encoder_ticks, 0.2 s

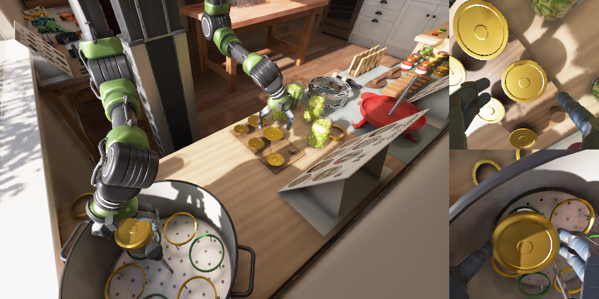R joints 14 8 87 -40 -98 -88, 481 -392 136, 0 0 -100, 36 93 0, 83, tips 0 -49 145, 12 51 146, -12 52 146. L joints -8 -18 103 -34 -62 -120, 392 230 78, 0 0 -100, 75 67 0, 95, tips 0 57 145, 12 -56 147, -12 -55 147. Torso joints 792. Base. Camera 787 -332 641, -54 41 -73, 62 79 -2
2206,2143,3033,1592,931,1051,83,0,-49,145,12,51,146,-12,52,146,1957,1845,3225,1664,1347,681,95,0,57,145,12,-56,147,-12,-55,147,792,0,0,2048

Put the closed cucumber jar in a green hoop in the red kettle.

2205,2144,3037,1592,927,1048,68,0,-16,139,12,24,144,-12,24,144,1957,1844,3225,1664,1348,681,96,0,57,145,12,-57,147,-12,-56,147,793,0,0,2048
